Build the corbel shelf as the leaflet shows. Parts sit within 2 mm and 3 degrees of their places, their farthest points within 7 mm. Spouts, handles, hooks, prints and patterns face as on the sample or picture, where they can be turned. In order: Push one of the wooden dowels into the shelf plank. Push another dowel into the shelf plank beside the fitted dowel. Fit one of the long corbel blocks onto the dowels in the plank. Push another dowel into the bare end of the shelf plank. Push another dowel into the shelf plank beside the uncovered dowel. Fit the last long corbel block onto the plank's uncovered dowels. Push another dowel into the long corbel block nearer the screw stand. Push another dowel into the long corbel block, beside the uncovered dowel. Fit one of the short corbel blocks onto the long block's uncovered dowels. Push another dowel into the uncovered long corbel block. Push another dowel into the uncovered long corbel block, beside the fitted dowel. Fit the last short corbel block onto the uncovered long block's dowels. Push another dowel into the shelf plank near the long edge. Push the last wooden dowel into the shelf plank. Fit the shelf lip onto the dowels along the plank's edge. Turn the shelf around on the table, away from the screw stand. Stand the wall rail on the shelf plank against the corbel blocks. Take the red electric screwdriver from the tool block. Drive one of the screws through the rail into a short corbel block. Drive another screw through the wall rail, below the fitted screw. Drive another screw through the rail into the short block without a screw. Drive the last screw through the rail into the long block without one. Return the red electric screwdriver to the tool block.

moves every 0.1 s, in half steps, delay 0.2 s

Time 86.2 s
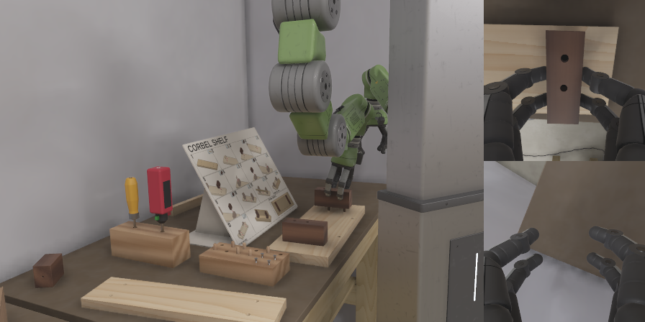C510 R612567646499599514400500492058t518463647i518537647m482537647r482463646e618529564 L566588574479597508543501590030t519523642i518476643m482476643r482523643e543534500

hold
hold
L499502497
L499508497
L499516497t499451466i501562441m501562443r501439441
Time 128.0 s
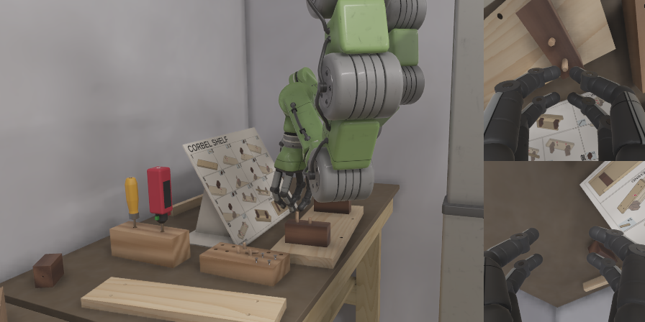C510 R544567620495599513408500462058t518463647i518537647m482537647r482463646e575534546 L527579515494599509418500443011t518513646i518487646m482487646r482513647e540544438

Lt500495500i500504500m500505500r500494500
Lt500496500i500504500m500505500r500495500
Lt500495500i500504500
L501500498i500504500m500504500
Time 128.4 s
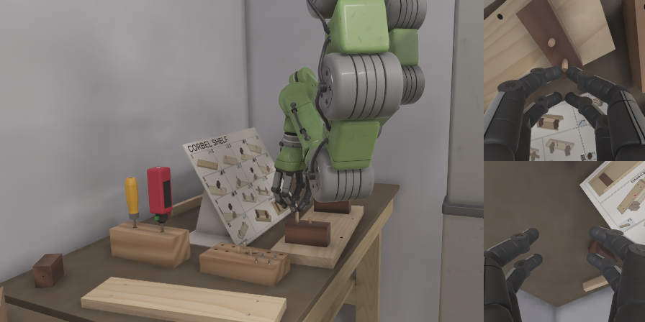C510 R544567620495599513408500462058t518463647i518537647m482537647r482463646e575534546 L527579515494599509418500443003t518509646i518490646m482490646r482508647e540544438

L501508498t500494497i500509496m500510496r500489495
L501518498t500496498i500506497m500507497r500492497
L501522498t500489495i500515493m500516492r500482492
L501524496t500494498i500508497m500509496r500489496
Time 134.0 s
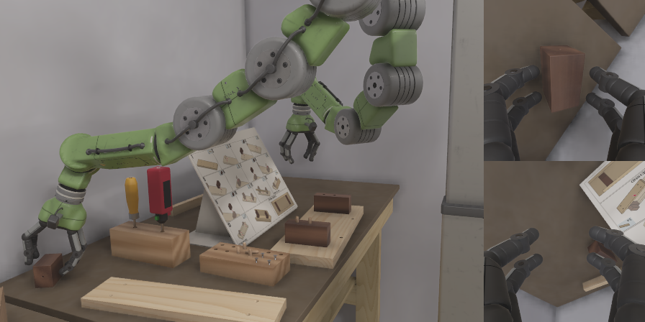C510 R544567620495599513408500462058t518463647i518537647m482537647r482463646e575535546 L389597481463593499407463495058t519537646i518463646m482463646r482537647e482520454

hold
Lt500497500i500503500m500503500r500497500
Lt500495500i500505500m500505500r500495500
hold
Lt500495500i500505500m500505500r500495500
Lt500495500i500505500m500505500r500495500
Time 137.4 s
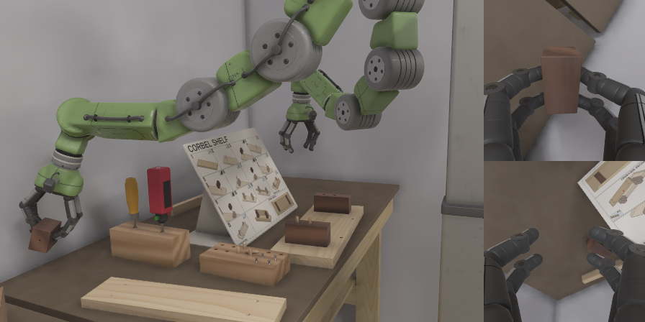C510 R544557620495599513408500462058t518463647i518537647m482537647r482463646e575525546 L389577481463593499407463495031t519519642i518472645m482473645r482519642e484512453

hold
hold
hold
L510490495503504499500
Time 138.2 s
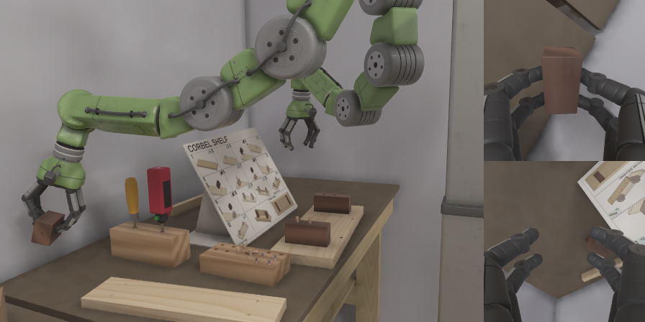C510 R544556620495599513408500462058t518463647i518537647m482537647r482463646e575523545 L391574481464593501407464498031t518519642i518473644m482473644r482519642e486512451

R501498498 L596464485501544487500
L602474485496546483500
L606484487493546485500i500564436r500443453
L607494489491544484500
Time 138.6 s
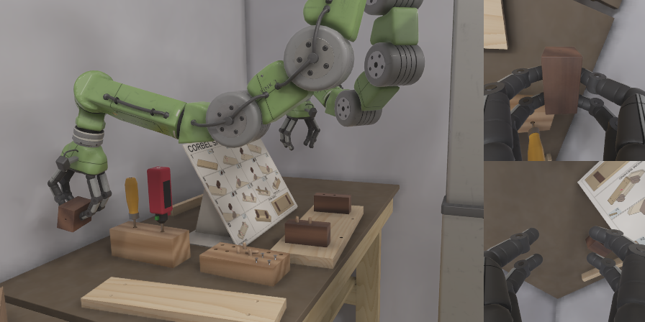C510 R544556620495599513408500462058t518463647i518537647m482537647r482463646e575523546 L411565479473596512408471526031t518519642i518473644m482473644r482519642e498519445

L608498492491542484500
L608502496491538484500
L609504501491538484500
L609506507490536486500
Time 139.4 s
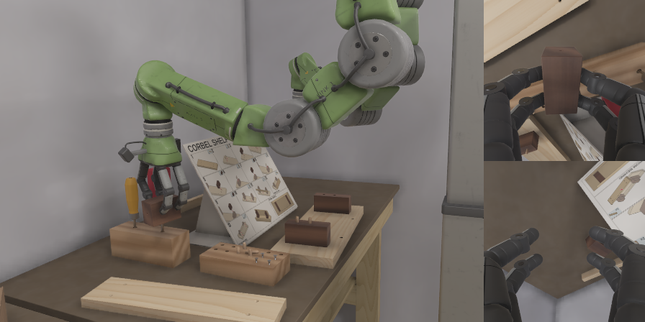C510 R544556620495599513408500462058t518463647i518537647m482537647r482463646e575523546 L457566479499600509434493575031t518519642i518473644m482473644r482519642e522523439

L602514537501538498500
L599516544506544502500
L597518548508552507500
L595514549513556511500
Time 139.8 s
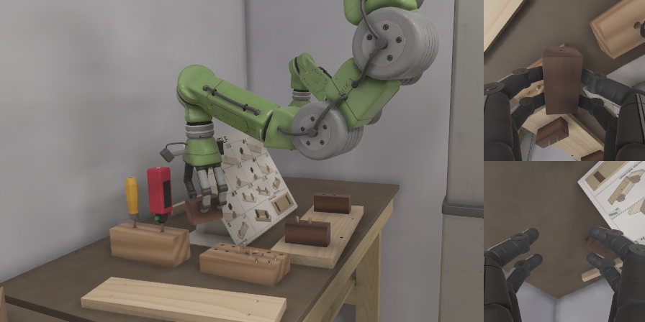C510 R544556620495599513408500462058t518463647i518537647m482537647r482463646e575523546 L479568487502600507457494590031t518520642i518473644m482473644r482520642e534524435

L597510548517558511500
L599504544519554507500
L600496540518550503500
L602490537518544498500
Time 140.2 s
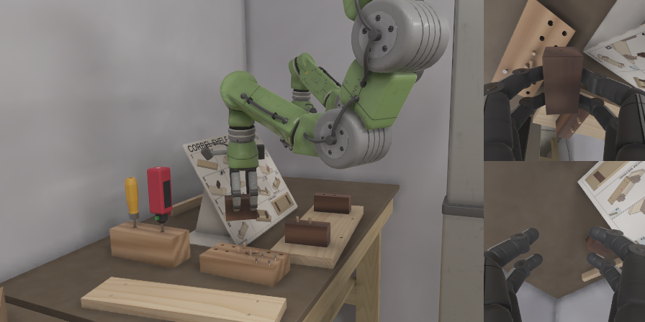C510 R544556620495599513408500462058t518463647i518537647m482537647r482463646e575523546 L500571498499599516498484599031t518520642i518473644m482473644r482520642e543526427

L601486532519538494500
L601490528520532493500e504498467
L596496524519528490500e500498472
L565512514512518492500
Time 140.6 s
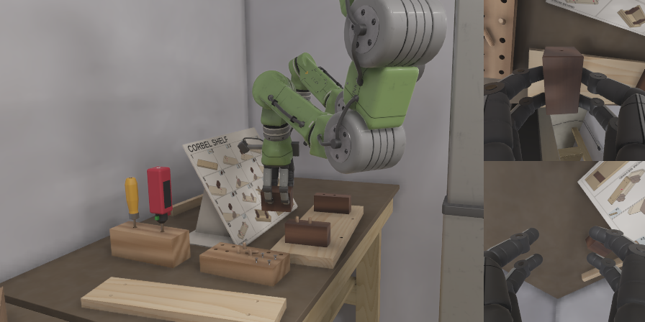C510 R544556620495599513408500462058t518463647i518537647m482537647r482463646e575523546 L522569506507596528527471592031t518520642i518473644m482473644r482520642e545527420

L528526504506508496500
L506524500
L500514500
L501506498i500562436m500563436r500442455
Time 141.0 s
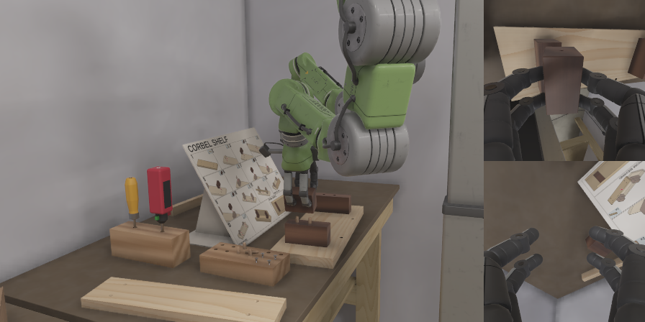C510 R544556620495599513408500462058t518463647i518537647m482537647r482463646e575523546 L533572509514593533537464586031t518520642i518473644m482473644r482520642e545527415

hold
hold
Li500562438r500441453
Lt501454470i500561439m500561438r500440451
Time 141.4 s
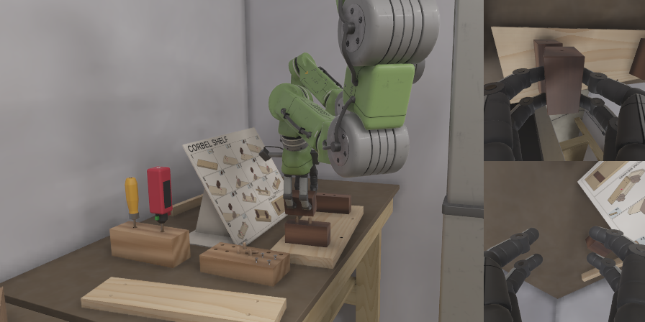C510 R544556620495599513408500462058t518463647i518537647m482537647r482463646e575523546 L533574509514593534536464586031t518521643i518474643m482474643r482521643e545528415

L501498498497500501500t501453469i500560442m500561440r500439449
L502500501495500502500
L502500501489500506500t499453469m500560442
L504500501484500509500
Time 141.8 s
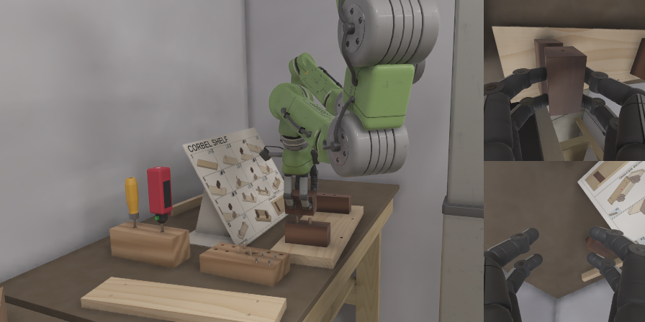C510 R544556620495599513408500462058t518463647i518537647m482537647r482463646e575523546 L533574509514593533536464586031t519522643i518475642m482476642r482522644e545528415

L504500501479500509500
L503502503479500509500
L504502501486500508500
L503500499492502505500
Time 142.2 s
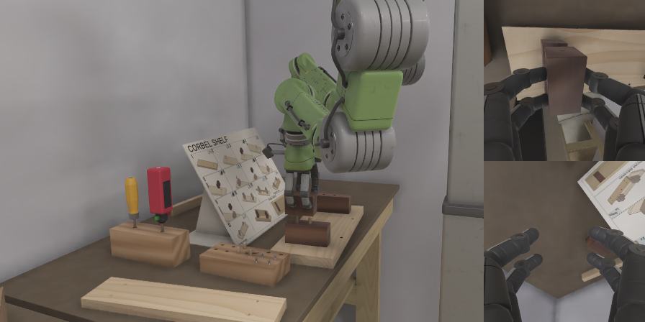C510 R544556620495599513408500462058t518463647i518537647m482537647r482463646e575523546 L533574510508598520538479590031t518522643i518475641m482476642r482522644e543528421

hold
hold
hold
hold
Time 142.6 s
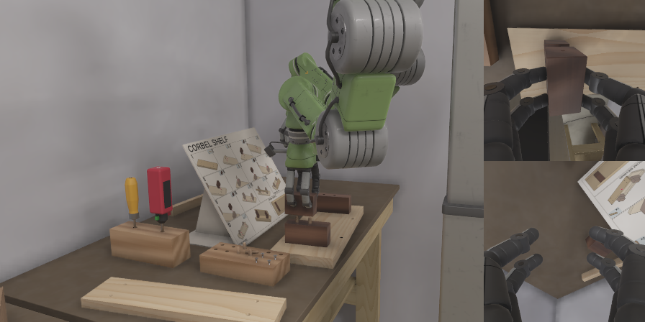C510 R544556620495599513408500462058t518463647i518537647m482537647r482463646e575523546 L534575510505599514540485591031t518522643i518475641m482476642r482522644e542527426

L500502496503498499500
L498506495505498498500
L500506496
L501506496
L501506496t500453468i500561443r500439447
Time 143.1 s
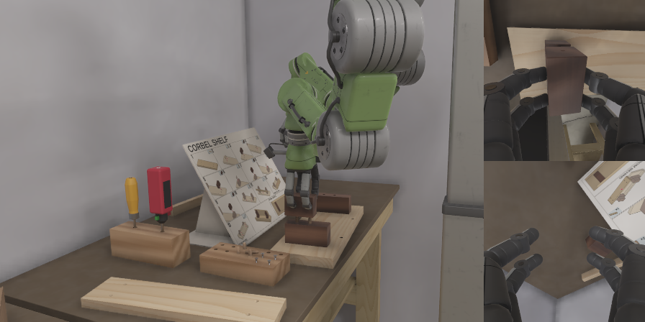C510 R544556620495599513408500462058t518463647i518537647m482537647r482463646e575523546 L533576510506599516539483591031t518522643i518475641m482476642r482522644e542527425

L501506496
hold
hold
Lm500561443
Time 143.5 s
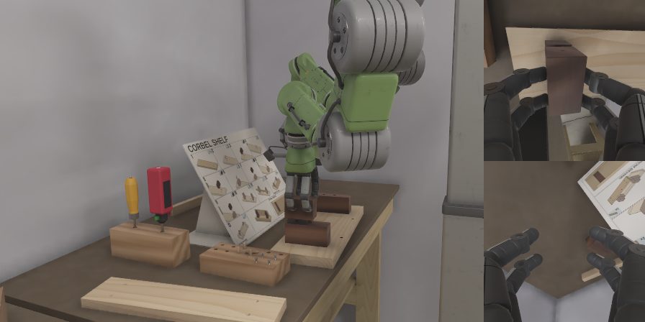C510 R544556620495599513408500462058t518463647i518537647m482537647r482463646e575523546 L533577510506598517539483591031t518522643i518475642m482476642r482522644e542528424

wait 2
L501504498
L501508498
L501514496
L501522496
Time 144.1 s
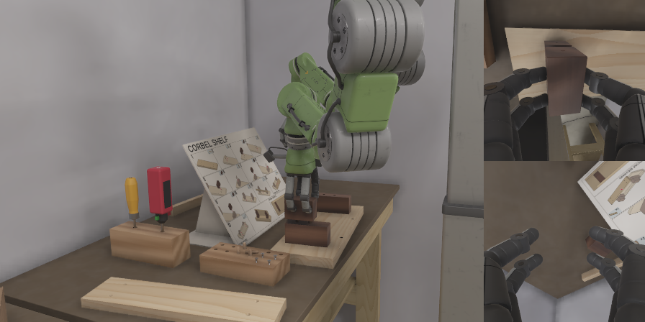C510 R544556620495599513408500462058t518463647i518537647m482537647r482463646e575523546 L533578510506598517539482590031t518522643i518475642m482475642r482522644e542528424

L501528496
L501532496
L501532498t500452464i500561448m500561448r500440442
L501530498i500561449m500561450
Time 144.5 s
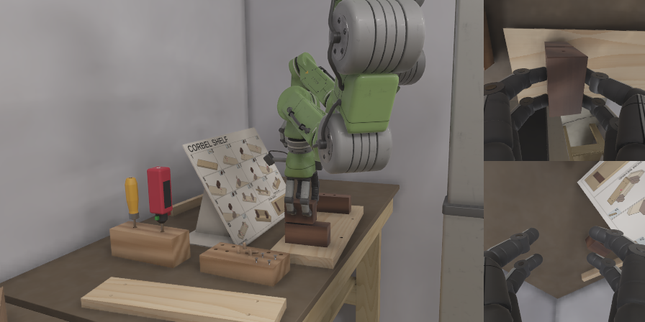C510 R544556620495599513408500462058t518463647i518537647m482537647r482463646e575522546 L533580510506598517539482590031t518523643i518476641m482476641r482522644e542528424

L501528498
hold
hold
L501508496
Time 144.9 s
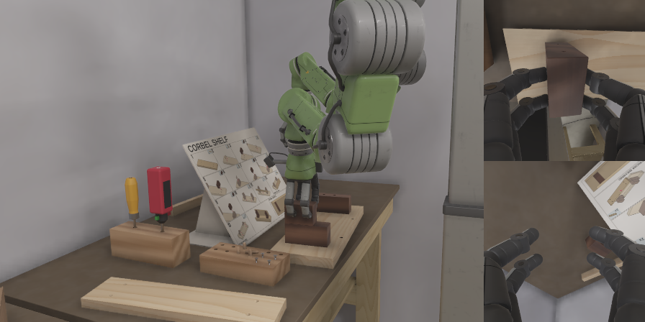C510 R544556620495599513408500462058t518463647i518537647m482537647r482463646e575523546 L533581510505599516539483591031t518523642i518476640m482476640r482522643e542528424

L501492496
L501490498
hold
hold
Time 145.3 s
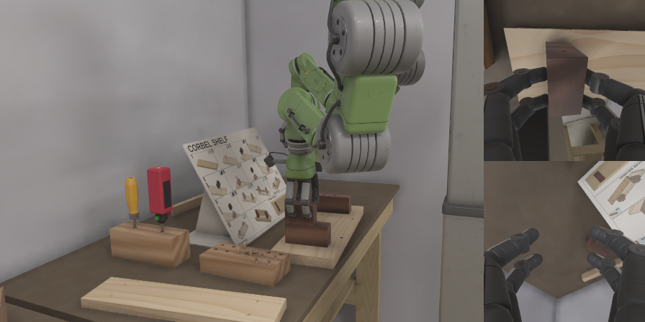C510 R544556620495599513408500462058t518463647i518537647m482537647r482463646e575523546 L533581509505599515539484591031t518523642i518476641m482476641r482522643e542529424

hold
hold
hold
L500496500t500460477i500553466m500553466r500447461
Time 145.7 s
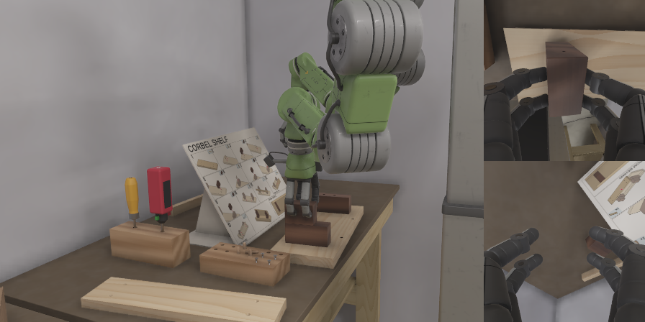C510 R544556620495599513408500462058t518463647i518537647m482537647r482463646e575523546 L533580509505599515539484591031t518523642i518476641m482476641r482522643e542528424

L500500500t500485495i500522493m500522493r500478492
Lt500501500i500501500m500501500r500500501
L500500496i500499500m500499500r500501500
Lt500501499i500499500m500499500r500500499
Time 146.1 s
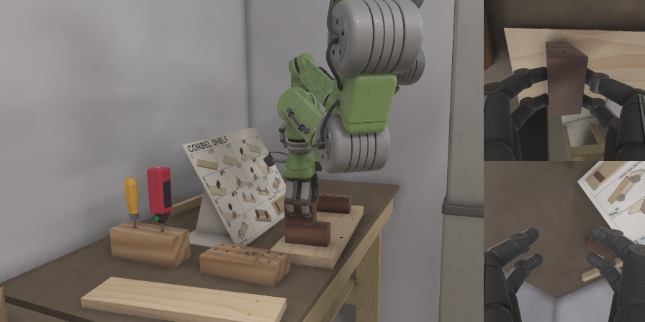C510 R544556620495599513408500462058t518463647i518537647m482537647r482463646e575522546 L533580510505599516539484591031t518523643i518476642m482476641r482523644e542528424

Lt500501499i500499500m500499500r500500499
Lt500502499i500498500m500498500r500501499
Li500497500m500498500
L501500496t500501500i500498500m500498500
Li500500499m500501500
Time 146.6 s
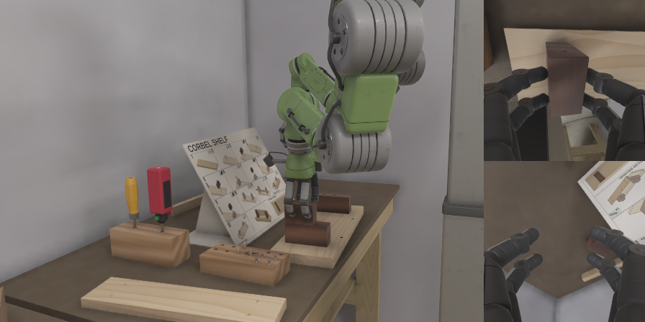C510 R544556620495599513408500462058t518463647i518537647m482537647r482463646e575523546 L533580510506598517539483591038t518527643i518473642m482473642r482526644e542528424

Lt500499500i500501500m500501500
L502500494t500499500
hold
L501500496
Lr500499500
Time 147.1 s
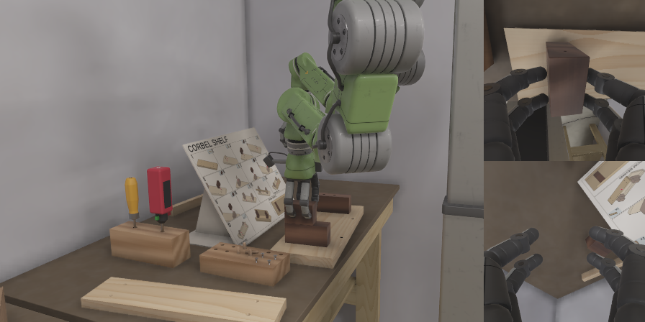C510 R544556620495599513408500462058t518463647i518537647m482537647r482463646e575523546 L533580510506598517539482591040t518528642i518472642m482473642r482527644e542528424

hold
L501496496
L501490496
L501480498
L499468497t500499500r500498500
L487458499498496499500t501506504i500500505m500500505r500504503
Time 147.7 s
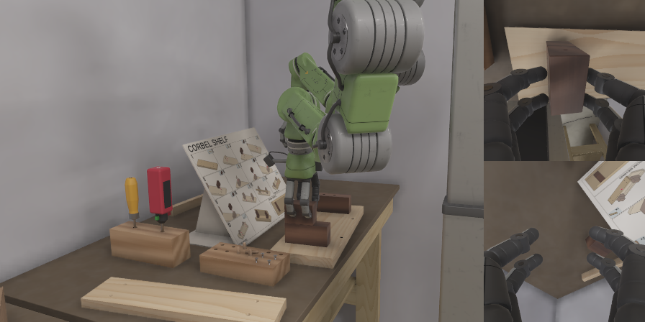C510 R544556620495599513408500462058t518463647i518537647m482537647r482463646e575523546 L533580509506598517538482591040t518528643i518472642m482473642r482527644e542528423

L471454502497492497500i500505505m500505505
L450460507493486495500i500507504m500507504r500504502
L427474513488478493500t500502501i500510501m500510501
L408484516486474492500t500488497i500515495m500514495r500482495
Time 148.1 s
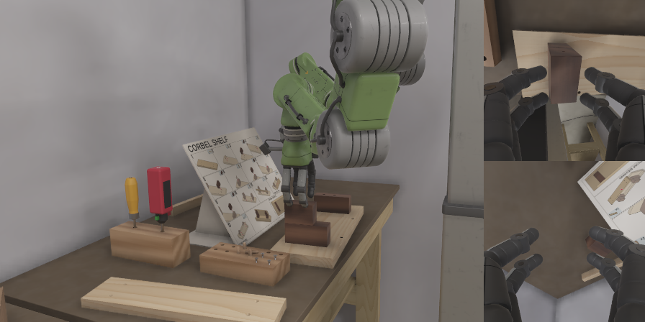C510 R544556620495599513408500462058t518463647i518537647m482537647r482463646e575523546 L530572510506599516536483592044t519532646i518472646m482472646r482530646e542526426

L397492517484472492500t500463486i500542474m500542475r500451475
L400496515484472492500t500497500i500502500m500502500r500497500
L411496513485474494500t500503503m500492505r500506504
L433496509489480496500t500506506r500509507
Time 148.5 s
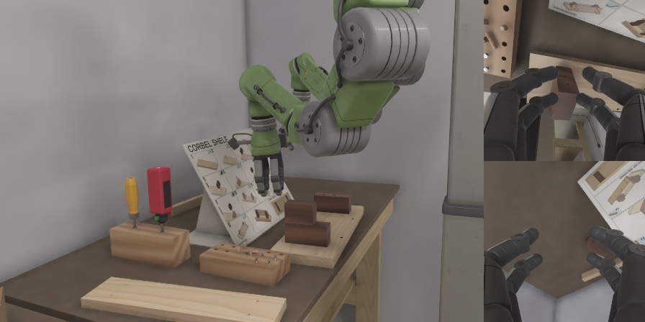C510 R544556620495599513408500462058t518463647i518537647m482537647r482463646e575523546 L512568513511599507517491598013t519521643i518492641m482492641r482514642e536523440

L456496504494488500500t500500502
L477498500497492501500t500496500r500498501
Lt500492498i500510497m500510497r500490497
Lt500472486i500538478m500538478r500463478
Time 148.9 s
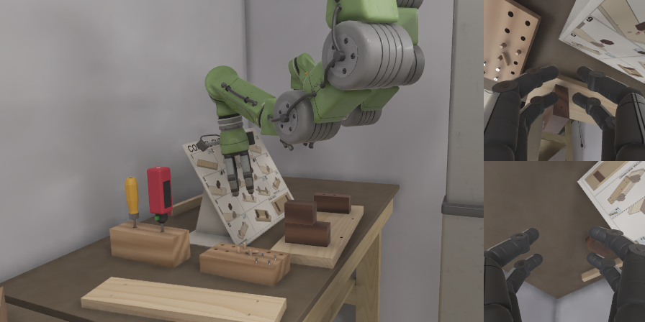C510 R544556620495599513408500462058t518463647i518537647m482537647r482463646e575523546 L496567516514599500502499600020t519521647i518485646m482485646r482518646e528519451

Lt500500501i500498501m500498501r500501501
Lt500506503r500509504
Lr500511505
L500498500r500506502
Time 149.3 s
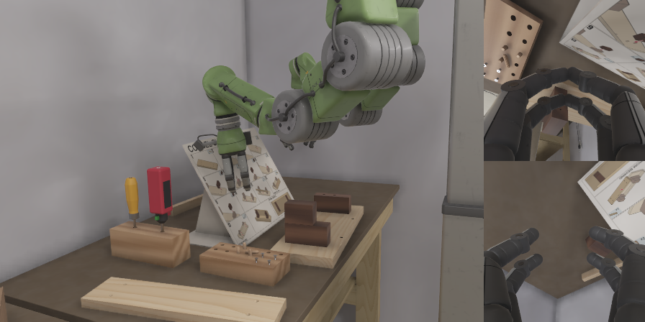C510 R544556620495599513408500462058t518463647i518537647m482537647r482463646e575523546 L495567516514599500500500600000t519509643i518498641m482496642r482507642e527519451

L500498500
hold
L501500498
hold
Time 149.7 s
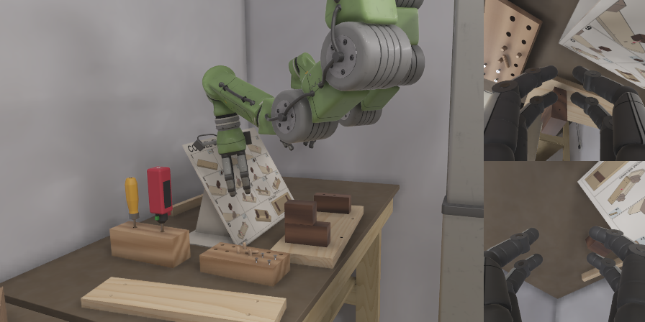C510 R544556620495599513408500462058t518463647i518537647m482537647r482463646e575523546 L495567516514599500500500600017t519517646i518484647m482484647r482516647e527519452

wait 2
B498496502
B495489507
B492480512
B489473517
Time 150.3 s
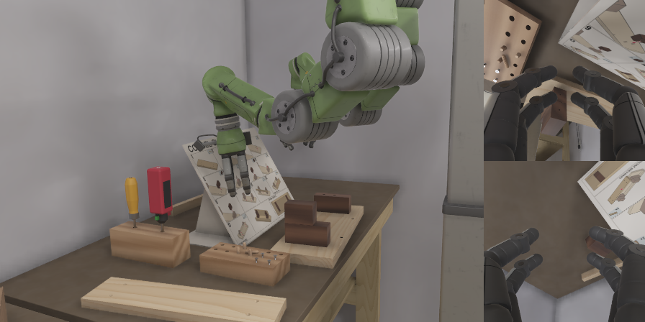C510 R544556620495599513408500461058t518463647i518537647m482537647r482463646e575523546 L495568516514599501500499600017t519517647i518484647m482484647r482517647e527519452

B486466521
B483459525
B481453529
B479449532
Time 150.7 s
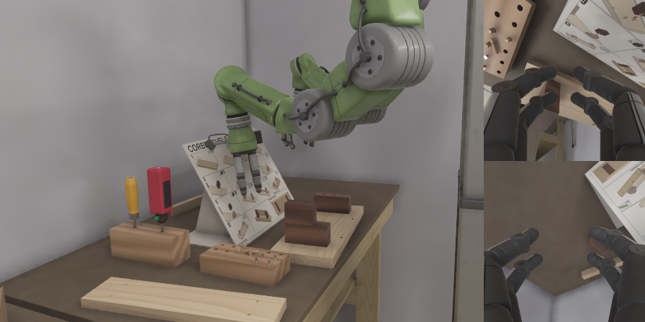C510 R546556627494599513410500456058t518463647i518537647m482537647r482463646e580523553 L503567520514599501495499600017t519517647i518484647m482484647r482517647e537519457

B478446534
B477443535
B477441536
B477441536
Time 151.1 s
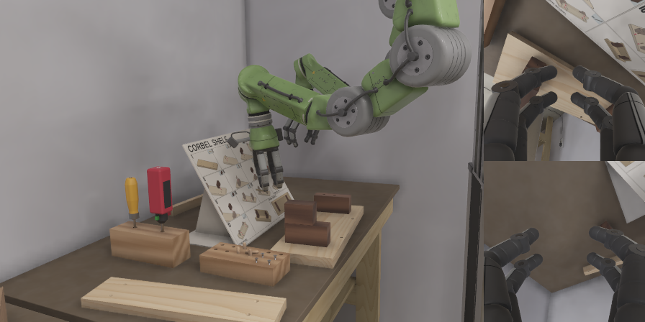C510 R549556639493599512415500448058t518463647i518537647m482537647r482463646e590523568 L516567529514599503485499599017t519517647i518484647m482484647r482517647e556519468

B477442536
B478444535
B479447533
B480452530
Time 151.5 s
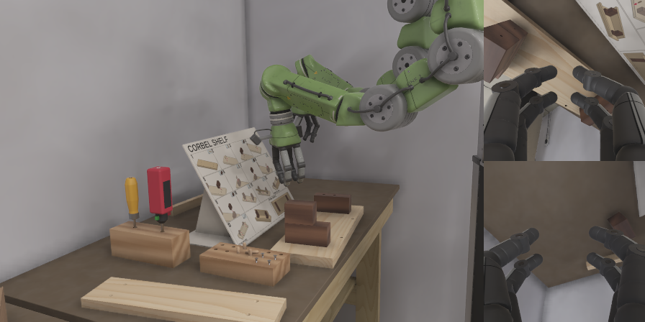C510 R550556653491599511421500439058t518463647i518537647m482537647r482463646e598523587 L530567540513599504474500597017t519517647i518484647m482484647r482517647e576519484

B482457527
B485463523
B487469519
B490477514
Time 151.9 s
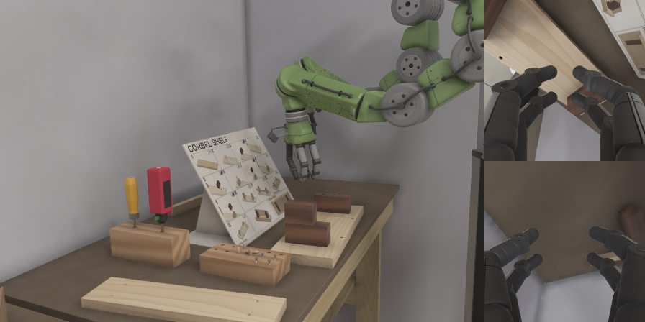C510 R550556663491599510426500433058t518463647i518537647m482537647r482463646e604523603 L539567549513599505466500594017t519517647i518484647m482484647r482517647e591519499

B494485510
B497493505
hold
hold
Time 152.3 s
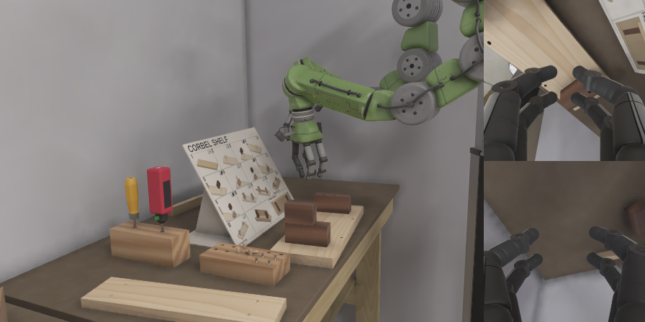C510 R550556669490599510430500429058t518463647i518537647m482537647r482463646e607523611 L544567554513599505462500592017t519517647i518484647m482484647r482517647e598519506

hold
hold
hold
L497500492500494500500
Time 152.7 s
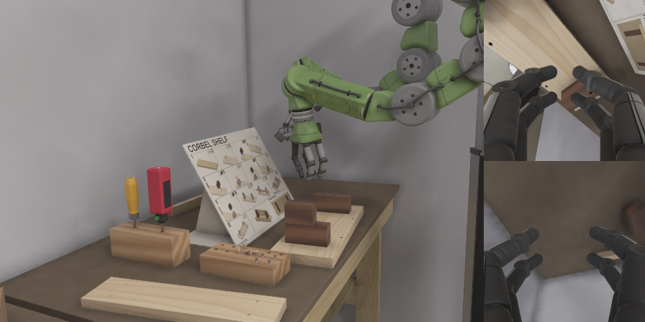C510 R549556668490599510430500429058t518463647i518537647m482537647r482463646e607523612 L544567553513599506462499592017t519517647i518484647m482484647r482517647e599519507

L486500480499486502500
L474500462497472501500
L461502445496460500500
L447504431495450502500
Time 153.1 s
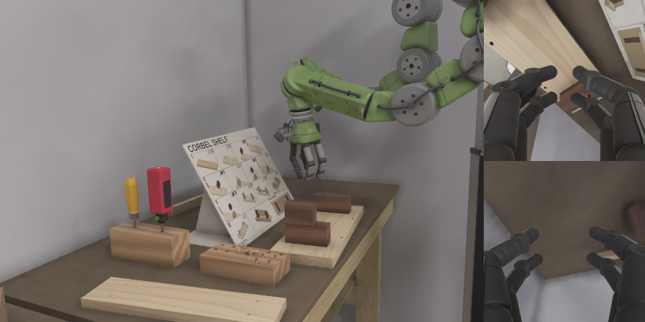C510 R550556669490599510430500429058t518463647i518537647m482537647r482463646e607523612 L542568551512599506455500589017t519517647i518484647m482484647r482517647e599519506

L442504422494442504500
L439504419496438505500
L437504418497436503500
L437504418497438503500
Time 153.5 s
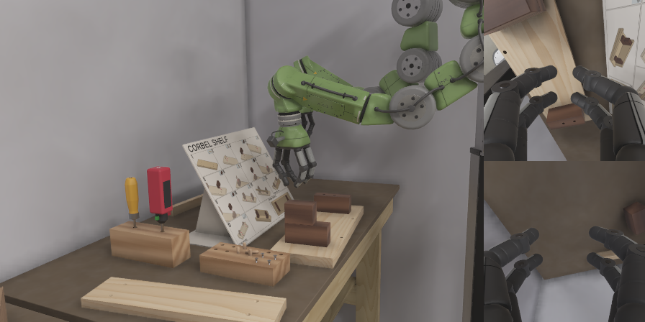C510 R550556669490599510430500429058t518463647i518537647m482537647r482463646e607523612 L530569536508599507424502565017t519517647i518484647m482484647r482517647e596520503

L438504416497438503500
L437504418499438504500
L437504418499436504500
L438504416499436502500
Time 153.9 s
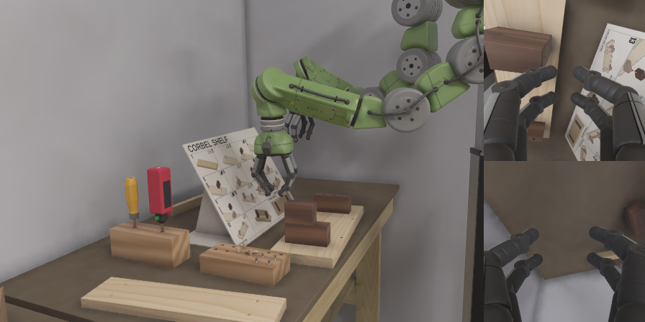C510 R550556669490599510430500429058t518463647i518537647m482537647r482463646e607523612 L516570519503600508403501523017t519517647i518484647m482484647r482517647e589521499

L437506418501438503500
L440510422501440503500
L445518430501446503500
L459534444501458503500
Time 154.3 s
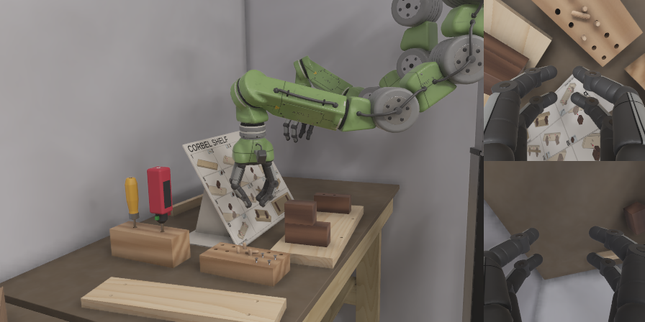C510 R550556669490599510430500429058t518463647i518537647m482537647r482463646e607523612 L501571501498600509403500476017t519517647i518484647m482484647r482517647e580521494

L471550459501470503500
L485558477501482503500
L495556492499492502500
L503542499
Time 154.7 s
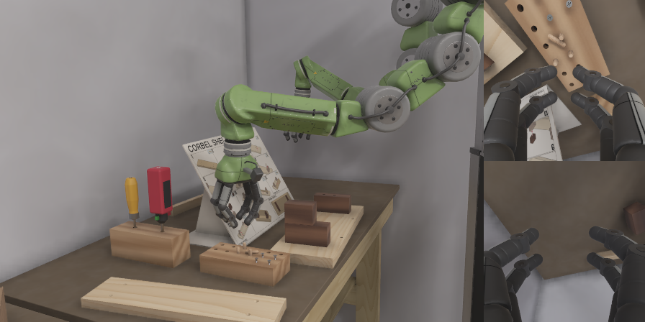C510 R550556669490599510430500429058t518463647i518537647m482537647r482463646e607523612 L493580490495599509414501449017t519517647i518484647m482484647r482517647e573520489

L502522501
L504510501
hold
hold
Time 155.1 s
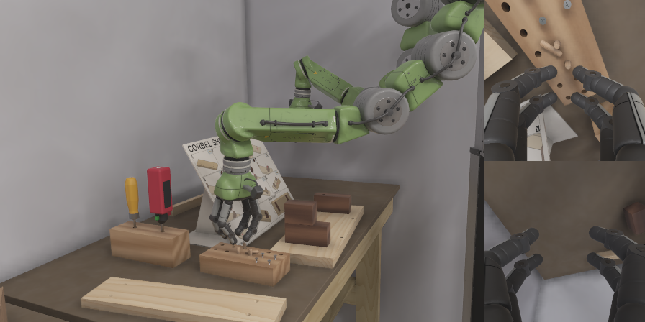C510 R550556669490599510430500429058t518463647i518537647m482537647r482463646e607523612 L492588490495600509415500447017t519517647i518484647m482484647r482517647e573521489

hold
L501500498
hold
L498500499
L496502499
